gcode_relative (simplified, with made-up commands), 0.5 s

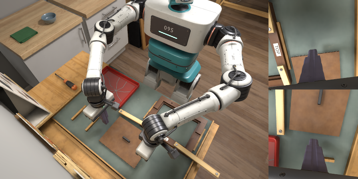R 605 -37 69, 0 1 -100, 100 0 0, 0. L 604 207 68, 0 -2 -100, 100 1 0, 0. Base. Camera 800 295 798, -46 -37 -81, -59 80 -2

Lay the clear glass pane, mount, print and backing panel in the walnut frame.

T1 G91 G1 X-0.3 Y0.6 Z-25.2 A0.0 B0.0 C0.0 S0.2
T2 G91 G1 X1.0 Y-1.5 Z-24.9
